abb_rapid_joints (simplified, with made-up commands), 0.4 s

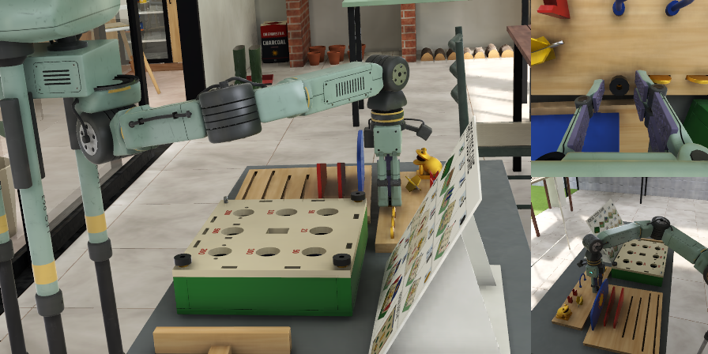R joints 39 102 -89 90 -78 91 51, 773 65 44, 0 0 -100, 1 -100 0, 42. Torso joints 564. Base. Camera 876 -1640 611, -20 94 -29, 98 18 -7
MoveAbsJ [39.0,102.4,-89.5,90.4,-77.8,90.5,50.6], v10, fine, tool0;
g_MoveTo 42.2;
Set_torso [563.7];
Set_base [0.0,0.0,0.0];

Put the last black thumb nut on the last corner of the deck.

MoveAbsJ [39.3,102.0,-89.6,90.6,-78.0,90.0,50.2], v20, fine, tool0;
